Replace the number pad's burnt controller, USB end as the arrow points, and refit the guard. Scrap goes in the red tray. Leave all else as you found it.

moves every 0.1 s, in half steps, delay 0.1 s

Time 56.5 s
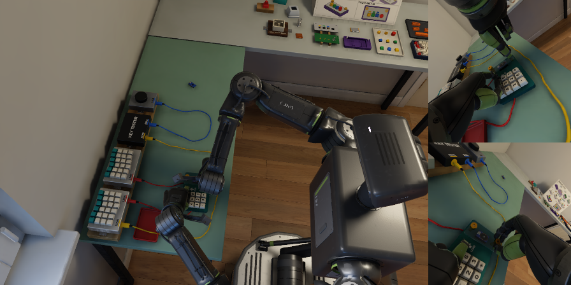C557 R508774391500600505505495600008t515536624i523559625m506558624r490540564l479539558e535698426 L487785368500600510495510401000t533422594i529390621m506460564r490462559l478462555e529757284

R502500501500426500500r500500497
R502498501499394502500t501514495r500500497l501500498e531468547 Li498513504
R503500500497384500500r500500497l500500498
R503500500497382500500l500500498
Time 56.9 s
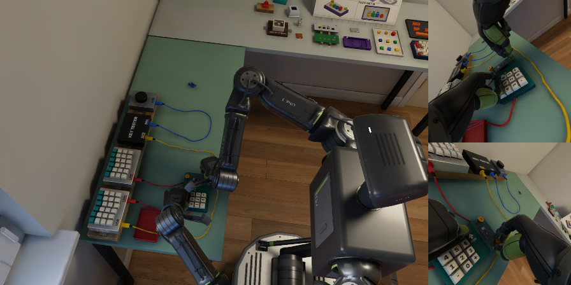C557 R508774391497600505459495591007t516536623i524558625m506557624r490540561l479540555e538695431 L487785368500600510495510401000t533422594i529390622m506460564r490462559l478462555e529757284

R504500498497382500500
R504498498496382502500r500501498l500501498 Li498512503
R505498496496382502500
R503498495496392502500
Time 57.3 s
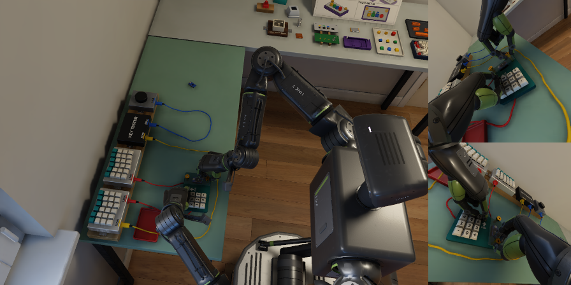C557 R508774392495600502404495527006t516537623i524559625m506557624r491540558l479540553e554692450 L487785368500600510495510401000t533422594i529391622m506460564r490462559l478462555e529757284

R503496495496412502500t500513496m500493497r499501499l500501499e558484532
R503496492497426500500
R503498492497434500500e511462495 Li498510503
R502496494497448500500r500502499e505478496
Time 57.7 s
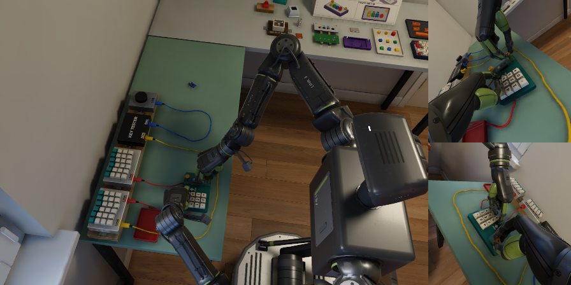C557 R508774392495600499409495459007t515537623i524559625m506558625r490541557l478541551e568689458 L487785368500600510495510401000t533422594i529391622m506460564r490462559l478462555e529757284

R503496495497464500500
R502496494497470500500t502512495i499496498m499494497 Li497510503
R502496494498470499500t502511496
R499496494500472500500t502510496i499497499e501522508
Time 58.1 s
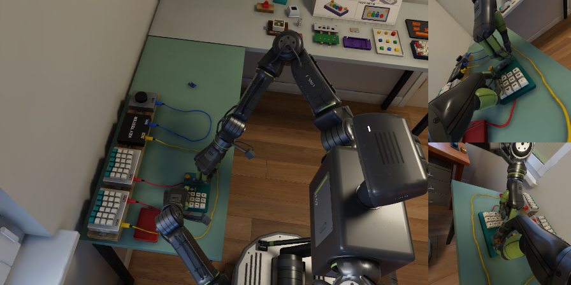C557 R508775392495600497427494432007t514537624i524558625m506558625r490543556l478541551e569686458 L487785368501600510495510401000t533422594i529391622m506460564r490462559l478462555e529757284

R499496494500472500500t502512496i499495499m500493497
R501496496498470499500t502514495i499495498
R499496494498462499500t501515495i499493498e504562515 Li498510503
R499496494500446500500m500493497e496574509
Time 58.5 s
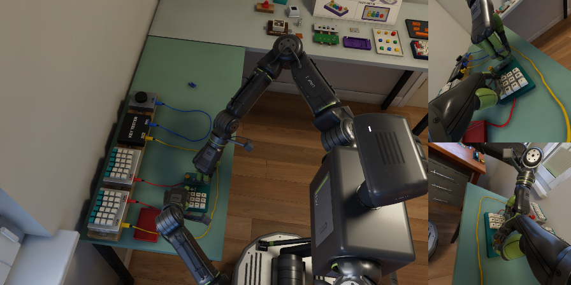C557 R508775392496600496444495417007t516536624i523558625m505557624r490543556l478541551e570693461 L487785368500600510495510401000t533422594i529390621m506460564r490462559l478462555e529757284

R501496496500432500500e483576500
R501496496498422499500
R501498496498406499500
R501498496497390500500t500513496i499494498m501495498e418520446
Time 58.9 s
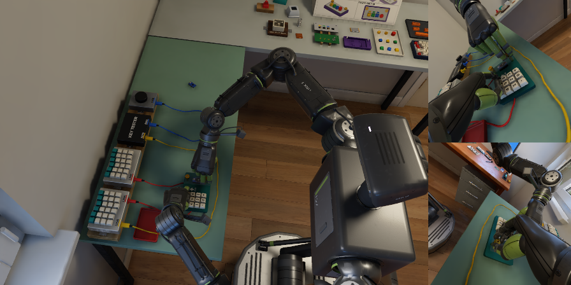C557 R508774393499600496488495401006t516537624i524558625m505557624r490543556l478541551e567707461 L487785368500600510495510401000t533422594i529390621m506460564r490462559l478462555e529757284

R501498496497382500500t500511496i499495498
R501498496500380500500i499496498m500496498e409504418
R502498497500380500500t500509497i499497499m500496498
R502498497502380501500t499508497m500497498e430492413
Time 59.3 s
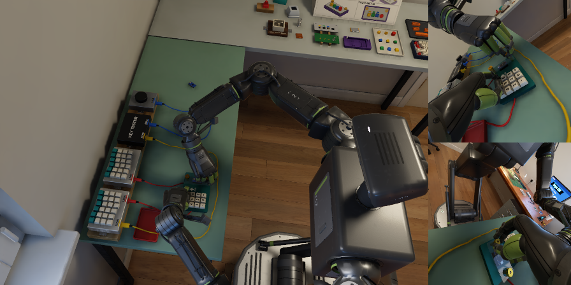C557 R508774392503600495566495425007t516536624i524558625m506557625r490543556l478541551e549710447 L487785368500600510495510401000t533422594i529390621m506460564r490462559l478462555e529757284

R501498498502380501500t500512496i499496499m500495498e440484415
R501498498502394501500t500510497i499497499m500496498
R503498500501444498500t501503500i500499500m500499500
R502498501501502498500t501498500i500501500m500501500
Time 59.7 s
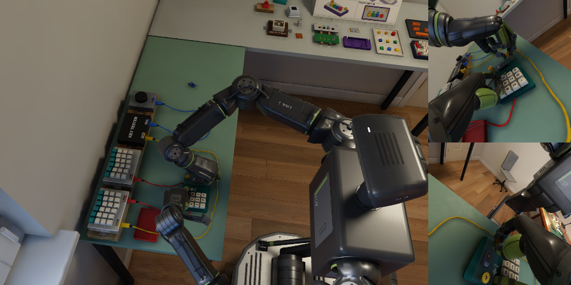C557 R508774392504600499600496501007t515536624i523558625m506557625r490543556l478541551e537709431 L487785367500600510495510401000t533422594i529390621m506460564r490462559l478462555e529757284

R503496502503560500500t500497500i500504500m500503500e516500529 Le499498502
R503492502503600500500t500496500i500505500m500505500
R502490501500614500500t500497500e553500574 Le499498502
R502492501500618500500m500504500r500499502l500499501e565498581
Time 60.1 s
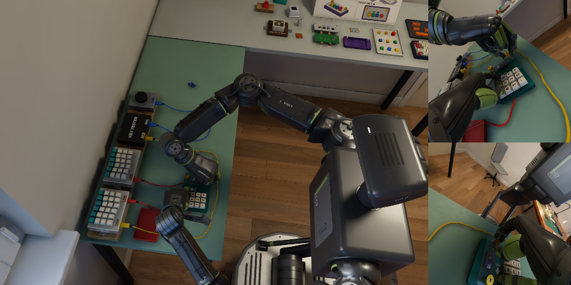C557 R508773392505600499595495468014t516532624i523562625m506560625r490543556l478541551e540709437 L487785367500600510495510401000t533422594i529389621m506460564r490462559l478462555e529757284

R503494500501618498500t500498500r500499504l500499503e577494582
R503496500501618498500i500501500m500502500l500499503 Li497511504
R501498498500618500500r500499506l501499505e590486570
R502498497500614500500
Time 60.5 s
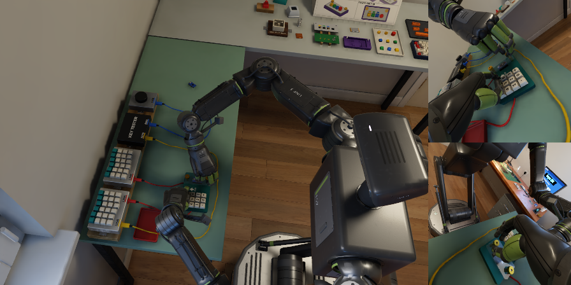C557 R508773392502600496537496407019t515530624i524564625m506564625r490542559l478540553e556708454 L487785368500600509495509401000t533422594i529390621m506460564r490462559l478462555e530756284

R503494495498594499500r500500503l500500503
R501494496497574500500r500500502l500500502e544470521
R501498496500566500500r500500502l500500502 Li499511503
R501498496500562500500
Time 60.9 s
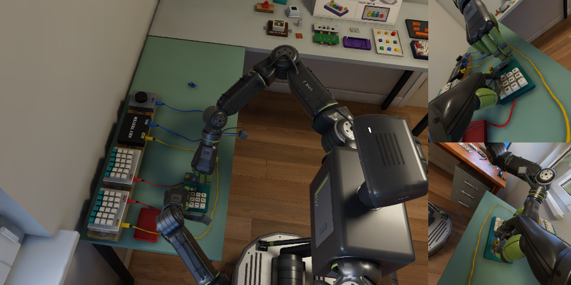C557 R509773392498600495467495406020t515529624i524564625m506564625r490541564l478540557e570703462 L487785368500600510495510401000t533422594i528390622m506460564r490462559l478462555e529757284

R503498495500554500500e515484506
R503498495500548497500r500499501e515506510
R503498495500548497500l501499501
R502500497501550498500 Li498510503
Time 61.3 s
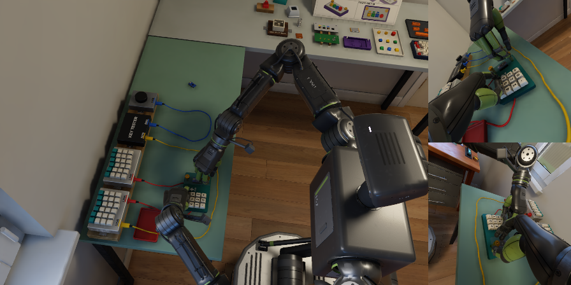C557 R509773392497600496428495431020t515529624i524564625m506564625r490540566l478540559e574700464 L487785368500600509495510401000t533422594i529391622m506460564r490462559l478462555e529757284

R502498497503558500500
R500498497503566500500
R497498498503572500500
R497500498503584500500
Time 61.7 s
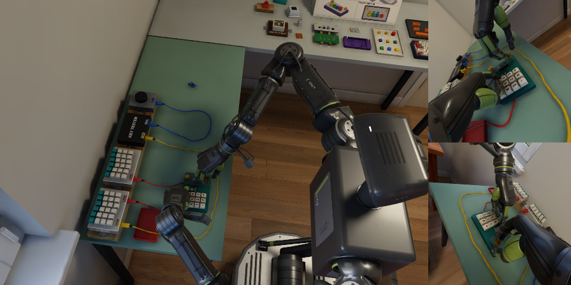C557 R509773392495600498407495463020t515529624i524564625m506564625r490540566l479539560e572703464 L487785368500600510495510401000t533422594i529390621m506460564r490462559l478462555e529757284

R497500498503602500500e412510447
R497500498503614500500
R497500498504618498500e394510412
R498502499504618498500e405514405
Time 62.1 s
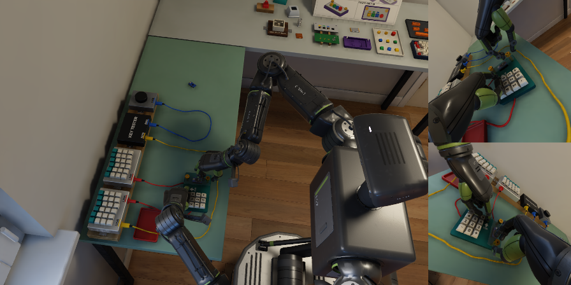C557 R508773392494600501406494534020t515529624i524564625m506564625r490540566l479539560e556707454 L487785368500600510495510401000t533422594i529390621m506460564r490462559l478462555e529757284

R498504499505618496500e418484402 Le499498502
R500506500503616495500e433446401
R499504502504616498500e450438408
R500500500503588500500e471458435
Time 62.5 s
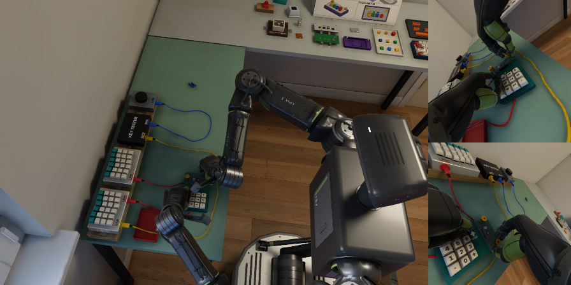C557 R508774391498600504465495594020t515529624i524564625m506564625r490540566l479539560e539703434 L487785368500600510495510401000t533422594i529390621m506460564r490462559l478462555e529757284

R500498500501542498500
hold
hold
R503500500500500500500t500501500
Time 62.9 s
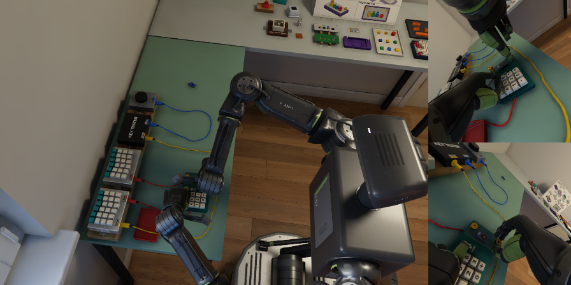C557 R508774392500600505505495600021t515529624i524564625m506564625r490540566l479539560e535698425 L487785367500600510495510401000t533422594i529390621m506460564r490462559l478462555e529757284

Rt500505500i500496500m500496500
Li498511504
R500498500i500496500m500496500
Rt500503499i500499500m501500500
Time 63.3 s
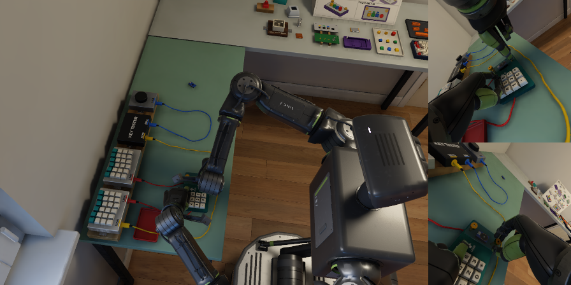C557 R508774391500600505505495600016t516531625i524561625m506561625r490540566l479539560e535698425 L487785367500600510495510401000t533422594i529389621m506460564r490462559l478462555e529757284

Rt500507498i500498499m500498499r500500499l500501499
Rt501512496i499495498m500495498r500500497l500500497
Rt501516495i499492498m499492497
Rr500500497l501500497
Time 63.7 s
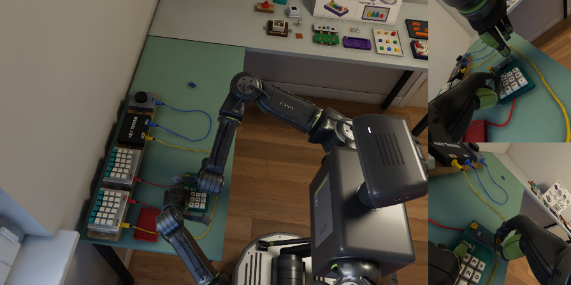C557 R508774391500600505505495600009t516536623i523559624m506560624r490540564l479539558e535698425 L487785367500600510495510401000t533422594i529390622m506460564r490462559l478462555e529757284

R502500501500470500500i499494498r500500497l501501497
R502500501499422502500t501514495i499494498r500500497e517474524
R504498501497390500500r500500497l500500498 Li498511503
R504498501497382500500t502515495r500500497l500500498e545468561
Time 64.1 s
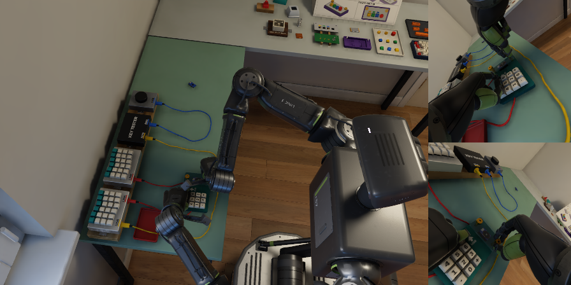C557 R508774391498600505457495590007t515537623i524558625m506559624r490540560l479540554e538694431 L487785367500600510495510401000t533422594i529390621m506460564r490462559l478462555e529757284

R506500499497382500500e559490582
R506500499494382501500e586524610 Li499511503
R504498498494384501500t502513495i498493497r500501498l500501498
R503498500496382502500
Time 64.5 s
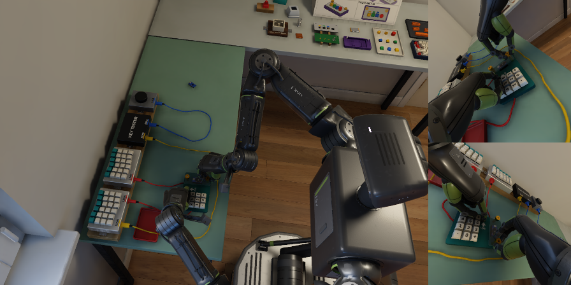C557 R508774392496600501403495524006t515538623i524558625m506559624r491540558l479540553e555695451 L487785368500600510495510401000t533422594i529391621m506460564r490462559l478462555e529757284

R504496498496388502500 Li498511503
R504496498496400502500m500492497r499501499l500501499e563478533
R503498495496412502500
R501496496496436502500
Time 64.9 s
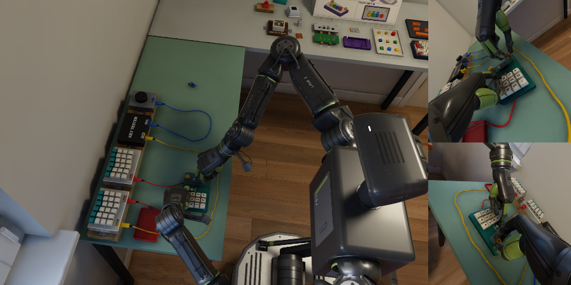C557 R508775392496600499410496457006t514538623i523558624m506560625r490541557l478541551e568693460 L487785368500600510495510401000t533422594i529391621m506460564r490462559l478462555e529757284

R500494497494460501500t505512496i499493498r500502499
R500494497497470500500
R500496497499472502500
R498498496500472500500e501520508
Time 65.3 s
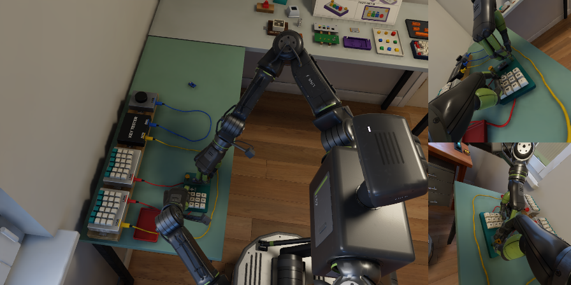C557 R509774392495600497431495428007t515537623i523558625m506558624r490543556l478541551e569686458 L487785368500600510495510401000t533422594i529391621m506460564r490462559l478462555e529757283

R498498496498472499500 Li498511504
R500498497498470499500t502515495m500495498
R500498497500462500500e506562516
R498498499500446500500t501513495i499495498m500496498e499574512
